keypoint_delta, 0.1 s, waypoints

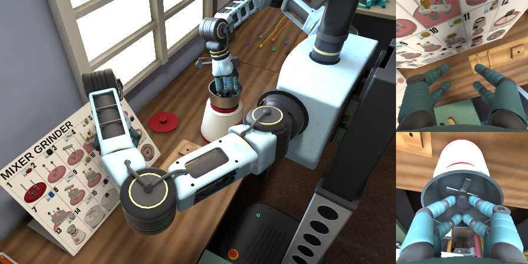R 107 614 817, 28 96 -8, 29 0 96, 20, tips 19 -17 131, 19 18 131, -19 8 127, -19 -8 127. L -217 614 545, 1 100 0, 76 0 65, 43, tips 19 30 131, 19 -30 131, -19 -29 131, -19 30 131. Base. Camera 815, 0 70 71, 100 0 0

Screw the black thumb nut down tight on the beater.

R512500513443499482468499423t500509497i501488495m500499500r500501500 L501500501502500501495499496t500500500i500500500m500501500r500499500 B500501500
